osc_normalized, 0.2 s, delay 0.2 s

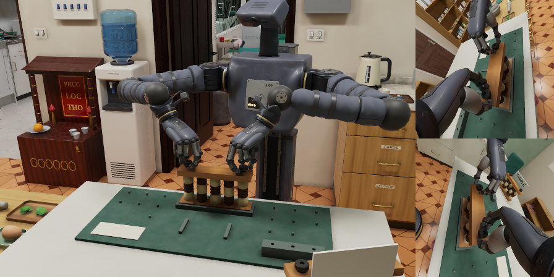R 532 -94 154, 0 0 -100, 27 96 0, 30, tips 14 24 124, 24 69 125, 6 69 125, -10 40 61, -22 39 56. L 498 70 154, 0 0 -100, -73 69 0, 29, tips 16 -24 124, 24 -69 125, 6 -69 125, -9 -40 62, -21 -39 56. Base. Camera 1493 432 630, -85 -40 -35, -43 91 -2

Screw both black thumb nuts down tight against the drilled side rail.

[0.002, 0.003, -0.002, -0.001, -0.003, 0.250, 0.58, 0.000, 0.006, 0.000, 0.000, 0.000, 0.000, 0.000, 0.000, 0.000, 0.000, 0.000, 0.000, 0.000, 0.000, 0.000, 0.000, -0.002, 0.001, -0.012, -0.003, 0.267, 0.58, 0.000, 0.000, 0.000, 0.000, 0.000, 0.000, 0.000, 0.011, 0.004, 0.000, 0.000, 0.000, 0.000, 0.000, 0.000, 0.000, 0.000, 0.000]
